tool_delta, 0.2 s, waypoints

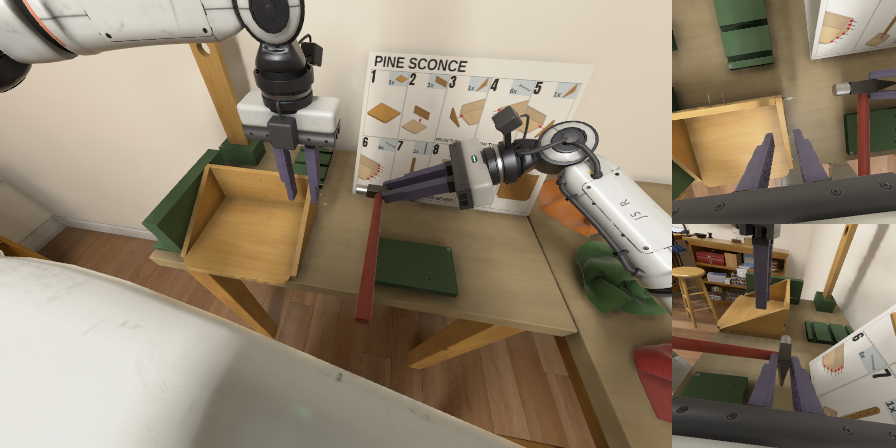R 110 322 336, -85 50 18, 21 0 98, 20. L -60 297 306, 0 100 0, 98 0 -18, 32. Base. Head 20 52. Camera 414, 0 79 62, 100 0 0

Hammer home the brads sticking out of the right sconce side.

R500500500500500501480 L500500520 B500500500 E499500
